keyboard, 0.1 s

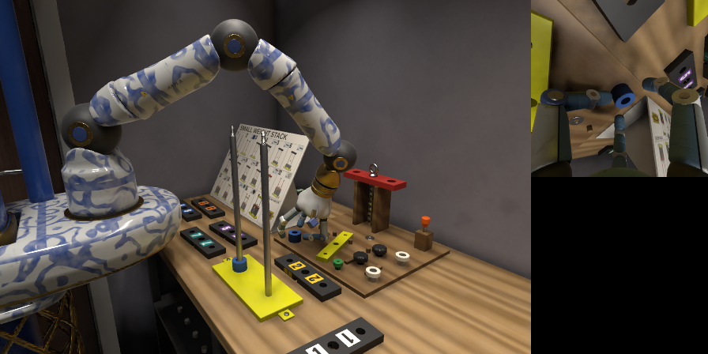R 76 397 823, -35 89 30, -68 -45 57, 57, tips 0 -20 132, 39 22 147, -39 22 147. Base. Camera 431, -1 28 96, 100 3 0

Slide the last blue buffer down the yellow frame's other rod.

> d1 f1 x1
